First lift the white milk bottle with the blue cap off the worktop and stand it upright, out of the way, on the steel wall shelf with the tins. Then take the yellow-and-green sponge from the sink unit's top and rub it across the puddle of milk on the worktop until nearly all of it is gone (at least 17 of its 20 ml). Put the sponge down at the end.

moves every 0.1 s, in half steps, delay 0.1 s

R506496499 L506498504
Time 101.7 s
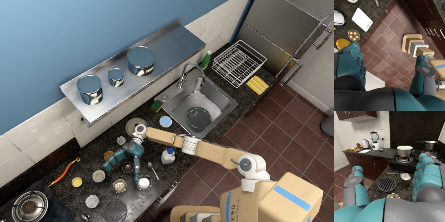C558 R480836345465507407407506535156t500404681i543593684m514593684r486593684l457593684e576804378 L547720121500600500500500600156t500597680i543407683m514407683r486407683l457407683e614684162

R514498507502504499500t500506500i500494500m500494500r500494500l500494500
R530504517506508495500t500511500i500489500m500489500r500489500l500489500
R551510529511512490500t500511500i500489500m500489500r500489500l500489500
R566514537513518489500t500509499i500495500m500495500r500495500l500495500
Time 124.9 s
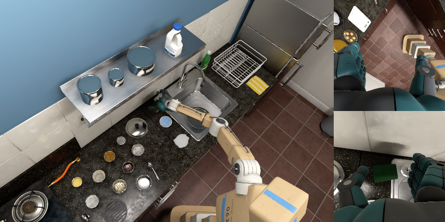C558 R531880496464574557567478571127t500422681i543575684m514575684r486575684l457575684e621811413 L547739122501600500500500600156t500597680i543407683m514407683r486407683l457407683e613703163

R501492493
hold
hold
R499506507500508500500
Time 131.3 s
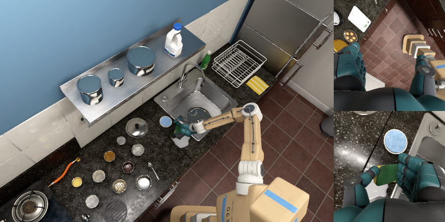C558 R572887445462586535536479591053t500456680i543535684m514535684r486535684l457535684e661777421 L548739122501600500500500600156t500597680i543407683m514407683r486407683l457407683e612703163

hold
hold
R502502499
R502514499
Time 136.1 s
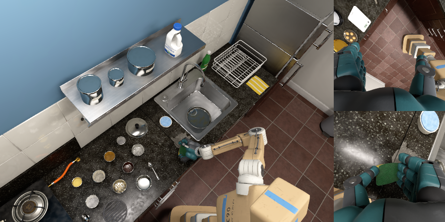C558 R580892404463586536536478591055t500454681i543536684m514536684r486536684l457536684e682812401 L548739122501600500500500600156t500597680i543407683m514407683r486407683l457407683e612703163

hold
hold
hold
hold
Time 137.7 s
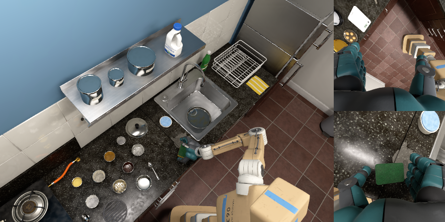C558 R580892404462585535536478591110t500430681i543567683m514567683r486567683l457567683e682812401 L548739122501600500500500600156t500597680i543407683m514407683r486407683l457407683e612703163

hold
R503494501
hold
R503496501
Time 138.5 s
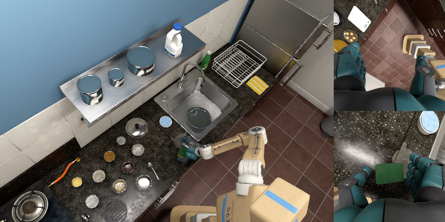C558 R580891404462585535536478591110t500431680i543566683m514566683r486566683l457566683e681811402 L548739122501600500500500600156t500597680i543407683m514407683r486407683l457407683e612703163

R501490502
R503474501
R500458500
R489442501
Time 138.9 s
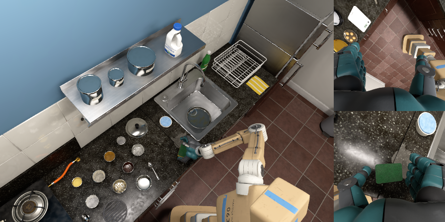C558 R580887404462585535536479591110t500431680i543566683m514566683r486566683l457566683e680807405 L548739122501600500500500600156t500597680i543407683m514407683r486407683l457407683e612703163

R477432502
R462430500
R453436500
R454444502
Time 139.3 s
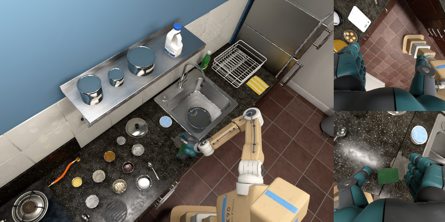C558 R573873404462585535536479591110t500431680i543566683m514566683r486566683l457566683e666786418 L547739122501600500500500600156t500597680i543407683m514407683r486407683l457407683e612703163

R461450501
R471458500
R480468501500500500500
R492482502
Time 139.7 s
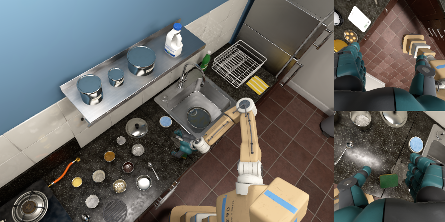C558 R565864404462586536536478591110t500431680i543566683m514566683r486566683l457566683e649768423 L547739122501600500500500600156t500597680i543407683m514407683r486407683l457407683e612703163

hold
hold
hold
hold
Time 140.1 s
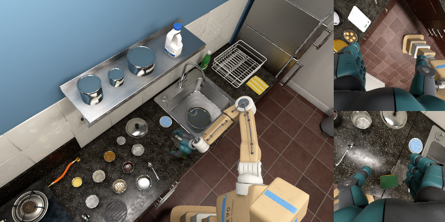C558 R564863404462586535537479591110t500431680i543566683m514566683r486566683l457566683e646765424 L548739122501600500500500600156t500597680i543407683m514407683r486407683l457407683e612703163

hold
R504496503
hold
hold
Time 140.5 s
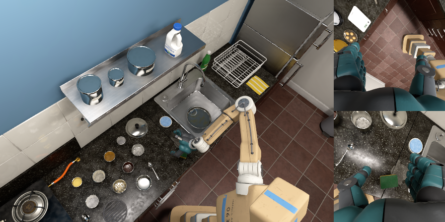C558 R564863404462586536536478591110t500431680i543566683m514566683r486566683l457566683e646764423 L548739122501600500500500600156t500597680i543407683m514407683r486407683l457407683e612703163

R503496501
hold
hold
hold
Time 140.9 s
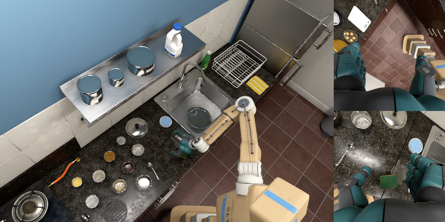C558 R564863404462586535536479591110t500431680i543566683m514566683r486566683l457566683e646765424 L548739122501600500500500600156t500597680i543407683m514407683r486407683l457407683e612703163

hold
hold
hold
hold
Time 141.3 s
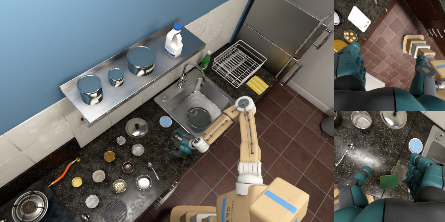C558 R564863404462586535536479591110t500431680i543566683m514566683r486566683l457566683e647765424 L547739122501600500500500600156t500597680i543407683m514407683r486407683l457407683e612703163

hold
hold
hold
hold
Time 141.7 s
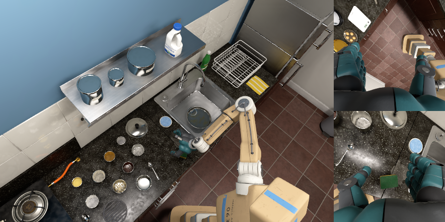C558 R564863404462586535536479591110t500431680i543566683m514566683r486566683l457566683e647765424 L548739122501600500500500600156t500597680i543407683m514407683r486407683l457407683e612703163

hold
hold
hold
hold
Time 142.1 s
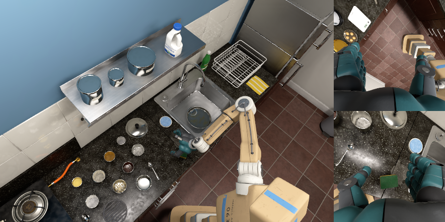C558 R564863404462586535536479591110t500431680i543566683m514566683r486566683l457566683e647765424 L548739122501600500500500600156t500597680i543407683m514407683r486407683l457407683e612703163

done
